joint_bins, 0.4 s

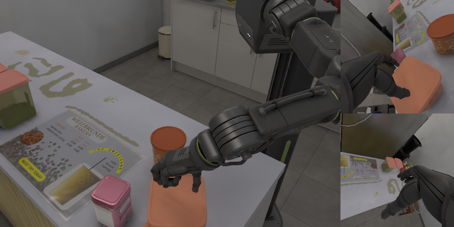R joints 157 7 -120 84 -56 71 -118, 474 29 1522, 0 0 -100, 100 0 0, 81, tips 13 -10 103, 18 89 104, 3 90 105, -11 90 102, -24 88 86. L joints -32 83 33 75 112 -64 -51, 431 590 1181, 0 0 -100, -90 43 0, 61, tips 13 -3 105, 20 -78 106, 6 -77 105, -8 -34 56, -18 -33 50. Torso joints 936. Camera 483 978 1652, -7 -80 -59, -100 9 0

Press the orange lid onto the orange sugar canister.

128 128 128 128 128 128 128 255 128 128 128 128 128 128 128 128 128 128 128 128 128 128 128 104 94 196 188 93 93 170 240 128 130 128 128 127 128 128 126 128 128 128 128 128 128 128 128
